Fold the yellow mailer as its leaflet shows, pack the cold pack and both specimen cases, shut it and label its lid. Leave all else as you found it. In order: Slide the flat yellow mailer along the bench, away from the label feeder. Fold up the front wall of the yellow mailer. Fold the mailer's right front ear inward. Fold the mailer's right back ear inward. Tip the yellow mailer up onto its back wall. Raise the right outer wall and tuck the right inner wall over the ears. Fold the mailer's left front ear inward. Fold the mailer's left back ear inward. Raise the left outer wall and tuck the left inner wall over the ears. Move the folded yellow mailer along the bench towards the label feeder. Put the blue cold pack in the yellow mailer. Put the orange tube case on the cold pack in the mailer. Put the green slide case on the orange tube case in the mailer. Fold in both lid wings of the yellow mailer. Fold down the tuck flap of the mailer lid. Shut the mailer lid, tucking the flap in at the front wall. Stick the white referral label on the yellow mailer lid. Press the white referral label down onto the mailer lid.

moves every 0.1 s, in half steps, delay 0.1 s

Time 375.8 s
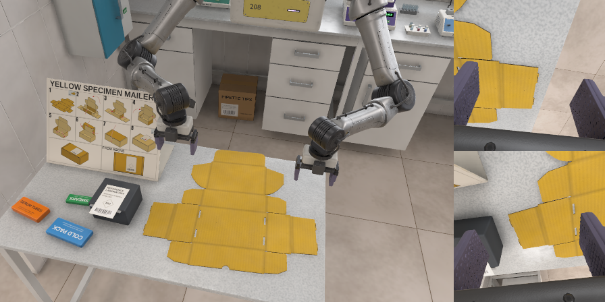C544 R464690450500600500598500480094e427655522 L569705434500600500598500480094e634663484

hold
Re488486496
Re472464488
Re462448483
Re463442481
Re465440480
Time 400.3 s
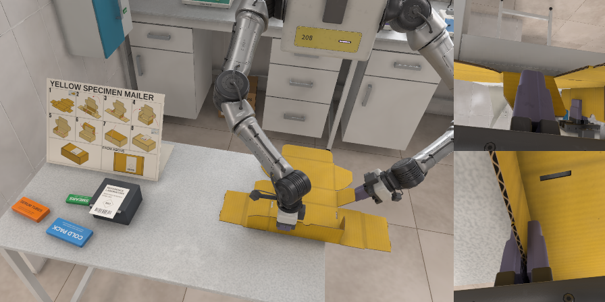C544 R546727405501600500520500598003e504650468 L607730439430571506485495401000e703668479

L439484505503508472500
L436498507502506470500
L435508509499504470500
L437514513498502477500
L436514514498500486500
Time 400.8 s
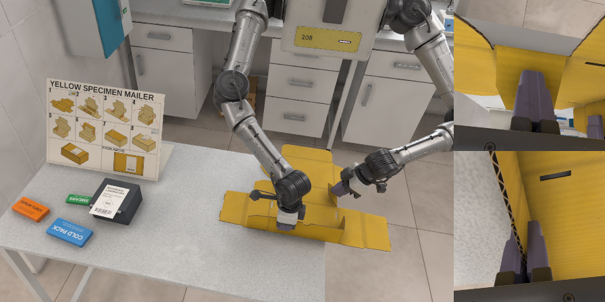C544 R546727405500600500520500598003e505650468 L591729440450586511480500402000e690670468

L451512513497500492500
L474506507
hold
hold
hold
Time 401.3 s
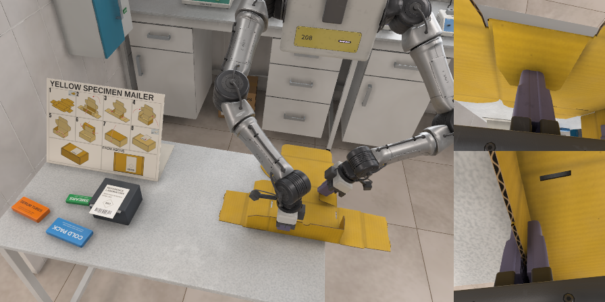C544 R546727405500600500520500598003e504650468 L583730442454588510480500402000e680674464

hold
hold
L539478491484516487540
L578456479465532475540
L601444469456542468540
R500496496496500503500 L599448470454544467540e557430485
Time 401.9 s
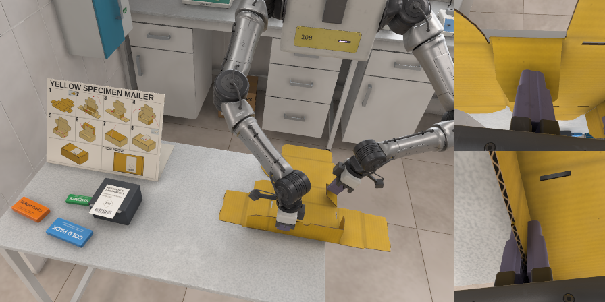C544 R546727405501600500520500598003e504650468 L593725440465594501465488407000e685669463

R496476491478502507500 L590456465452544466540
R495454484459502510500 L581464461451544464540
R496444487447500511500 L572474456453546465540
R498444490446498513500e449460507 L564482454452546466540
R500448496446498513500 L561486451452544466540
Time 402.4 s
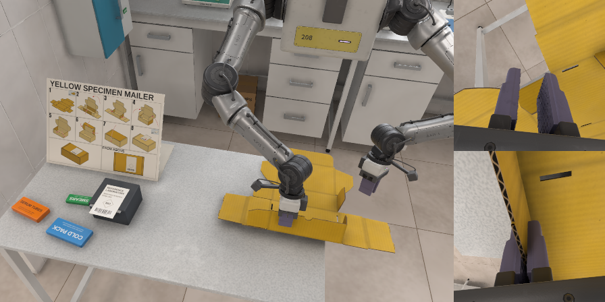C544 R545718403494596472520528594003e496644469 L615715430489595470426472439025e697654461

R501452498443500514500 L557486451450544465540
R498458504443500514500 L555486450450546465540
R500462509443500514500 L554488451450546465533
R501466512443500515500 L555488450451544468500
R502472517441500514500e494526512 L552488448448544473500
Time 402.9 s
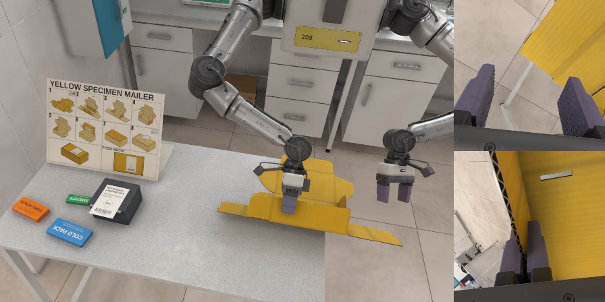C544 R546706404487572432515569571003e487641472 L629712417496575434403482486070e705648464

R502478526441502514500 L551492445446546483500
R507484535443502514500 L547496448445548494500
R509492543451500513500 L539498455452544502500
R511498548457500509500 L532500460461538507500
R508502549461500509500e512536511 L525502464465534511500
